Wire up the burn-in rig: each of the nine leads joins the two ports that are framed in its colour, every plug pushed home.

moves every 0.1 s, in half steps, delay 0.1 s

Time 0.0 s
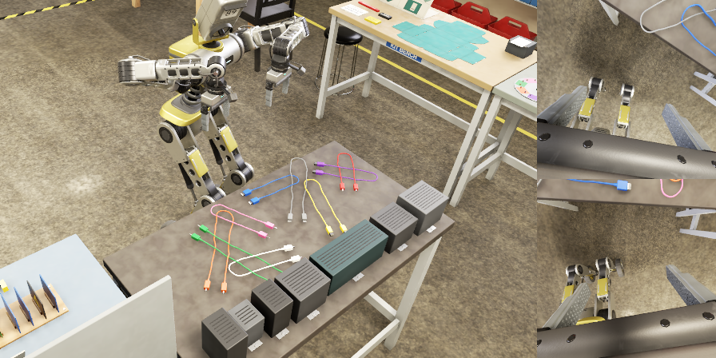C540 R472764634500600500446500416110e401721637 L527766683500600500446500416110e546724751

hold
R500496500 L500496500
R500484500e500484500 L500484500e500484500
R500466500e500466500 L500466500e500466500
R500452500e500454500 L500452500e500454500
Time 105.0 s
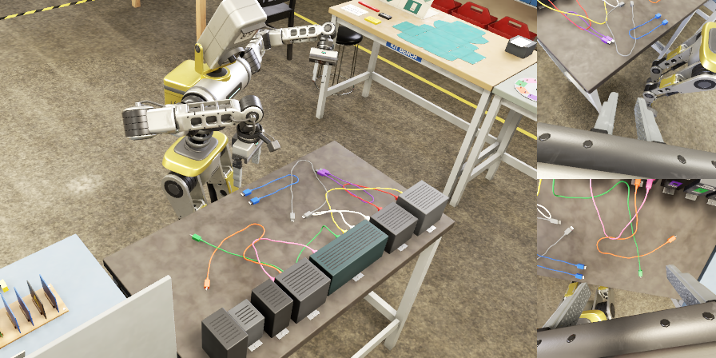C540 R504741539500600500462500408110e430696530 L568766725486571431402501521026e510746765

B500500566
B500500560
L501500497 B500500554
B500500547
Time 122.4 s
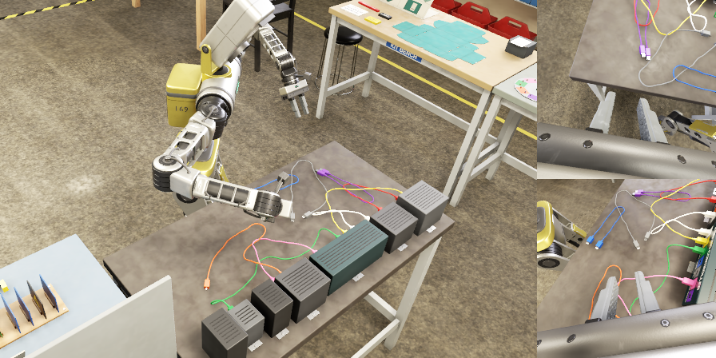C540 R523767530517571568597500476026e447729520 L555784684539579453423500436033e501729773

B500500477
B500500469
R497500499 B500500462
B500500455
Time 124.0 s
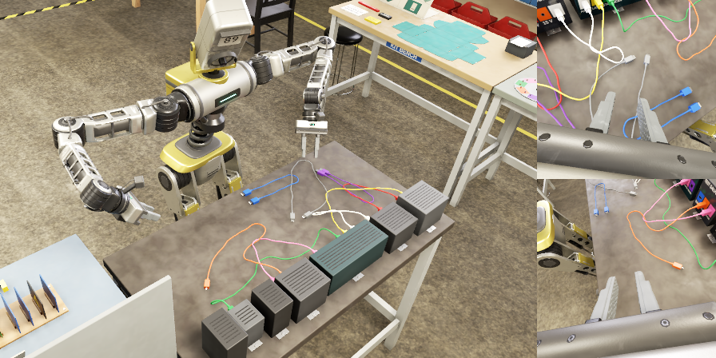C540 R432767518557571541558500419026e371729557 L556784614499580439400500502033e570729721

B500500417
B500500419
B500500422
B500500426
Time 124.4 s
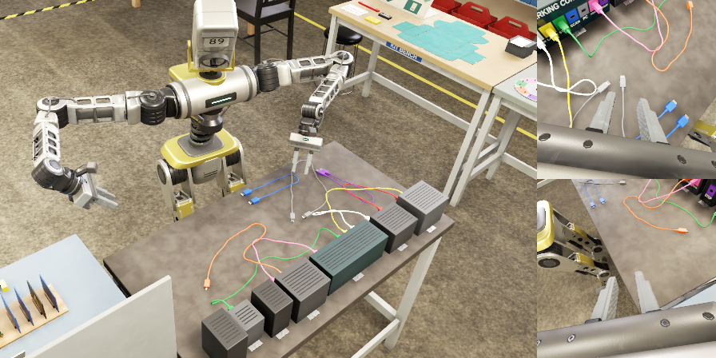C540 R398767531566571524534500406026e348729589 L544784590483580442404500529033e587729684

B500500431
B500500436
B500500441
B500500447
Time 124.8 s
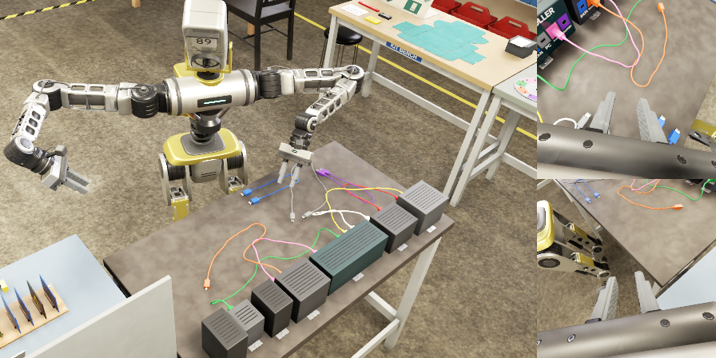C540 R379767544570571512518500402026e340729606 L533784576473580446411500545033e592729665

B500500454
R501500497 B500500461
L503500501 B500500468
B500500475
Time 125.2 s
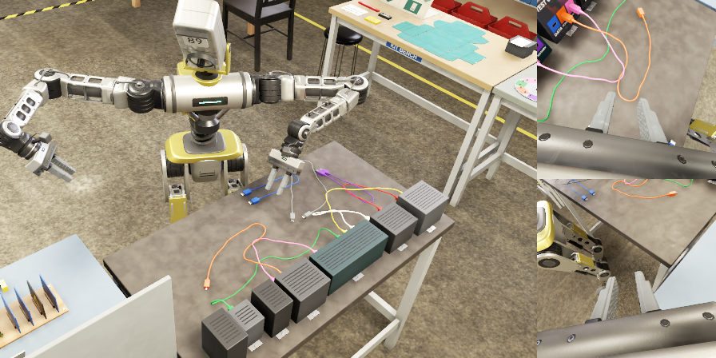C540 R367767555571571503504500400026e336729624 L523784568466580450417500556033e593729646

B500500483
R502500499 B500500492
hold
hold
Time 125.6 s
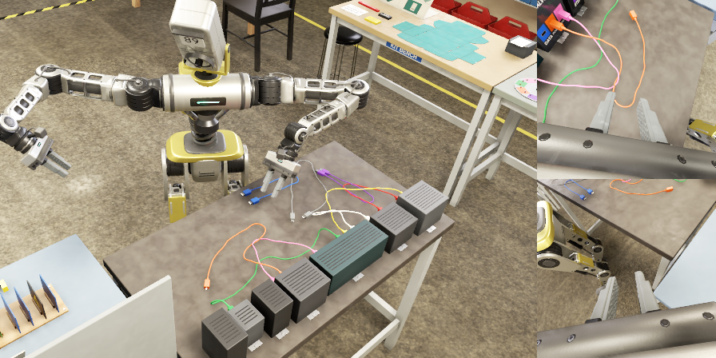C540 R363767559571571500500500400026e335729630 L520784565464580451420500559033e593729640

hold
hold
L491506484500498500500
L478512465502494499500
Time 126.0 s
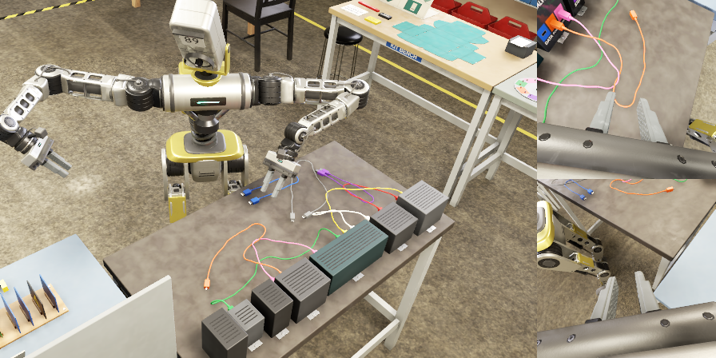C540 R363767559571571500500500400026e335729630 L520784565464579451419500559033e593729640

L461520445504488499500
L448524431503482497500
L436528420503478497500
L432528413504474499500
